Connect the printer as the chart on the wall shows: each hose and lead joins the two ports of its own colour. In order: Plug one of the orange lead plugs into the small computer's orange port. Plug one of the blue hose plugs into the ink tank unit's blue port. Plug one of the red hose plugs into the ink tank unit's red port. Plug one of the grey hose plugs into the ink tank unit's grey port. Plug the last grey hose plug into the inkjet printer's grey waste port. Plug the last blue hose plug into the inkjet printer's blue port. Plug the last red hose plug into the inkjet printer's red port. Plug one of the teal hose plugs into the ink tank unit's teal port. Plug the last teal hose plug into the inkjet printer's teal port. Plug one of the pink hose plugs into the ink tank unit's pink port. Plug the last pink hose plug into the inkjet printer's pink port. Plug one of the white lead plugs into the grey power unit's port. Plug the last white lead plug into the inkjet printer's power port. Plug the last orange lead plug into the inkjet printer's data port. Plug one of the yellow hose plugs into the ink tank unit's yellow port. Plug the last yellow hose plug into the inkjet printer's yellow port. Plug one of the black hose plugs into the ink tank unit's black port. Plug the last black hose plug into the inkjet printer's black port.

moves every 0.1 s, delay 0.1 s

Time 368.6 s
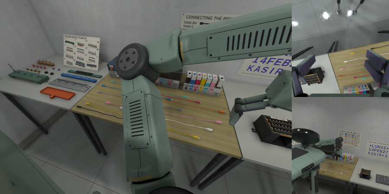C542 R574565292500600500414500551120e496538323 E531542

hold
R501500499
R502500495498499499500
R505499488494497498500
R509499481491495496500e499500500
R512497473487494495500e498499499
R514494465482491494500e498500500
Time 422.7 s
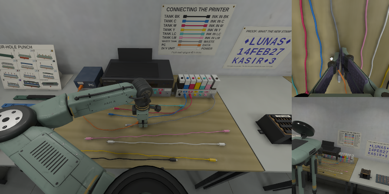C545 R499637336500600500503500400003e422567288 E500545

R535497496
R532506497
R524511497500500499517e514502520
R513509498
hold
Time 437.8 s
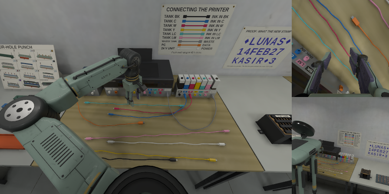C545 R482620363500600501440501420050e424566293 E500545

R440507481499470500500e482502458
R453513486499479501500
R469518491500488501500
R484514495500494501500
hold
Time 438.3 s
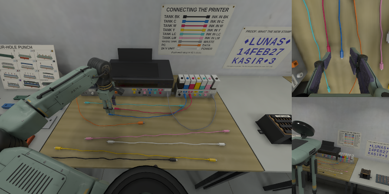C545 R453626355500600500484500401050e415570273 E500545

R501500500500500500500
hold
hold
hold
R500508500500500500467
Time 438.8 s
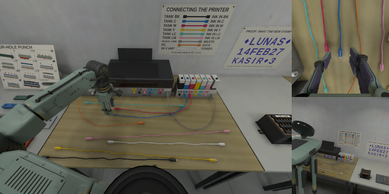C545 R452627354500600500486500401050e415570272 E500545

R500517500
R500523500
R500522500
R501517500e500506501
R501512500e500501500
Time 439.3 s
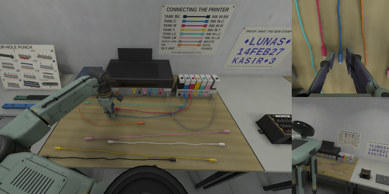C545 R452637354500600500486500401025e415575272 E500545

R500506500e500502500
Re500502500
R500502500500501500483
hold
R500502501500500500500
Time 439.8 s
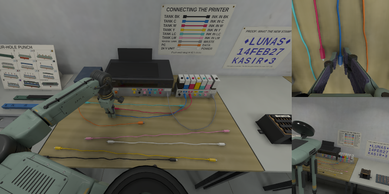C545 R453639354500600500485500401014e415576272 E500545

hold
hold
hold
hold
hold
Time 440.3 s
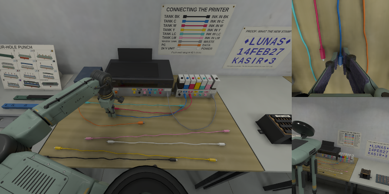C545 R453639354500600500485500401011e415576273 E500545

hold
hold
R500486500500502500500
R503470502500507500500
R516462506500518500500
R529464510500528500500e509482522
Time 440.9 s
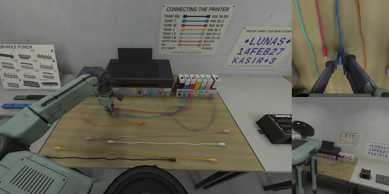C545 R453632355500600500481500402011e415573273 E500545

R537474514500534500500e512487529
R540487515500536500500e514494532
R540495515500536500500e515498532
R540497515500537500500
R540498515500536500500
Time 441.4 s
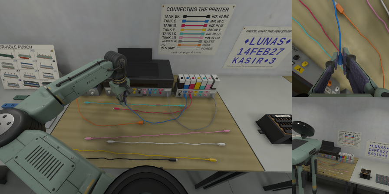C545 R472621362500600500428500431011e421567288 E500545

R541498515500536500500
R545498517500535499500e524500534
R549500520500532499500e529498536
R547508524501523500500
R539517525501512500500
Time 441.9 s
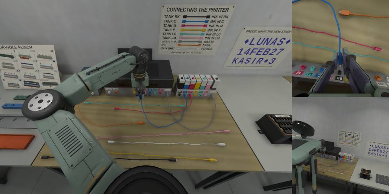C545 R496620371500600499400500491011e434568307 E500545

R523521519
R509520513
R500512507
R499504502
hold
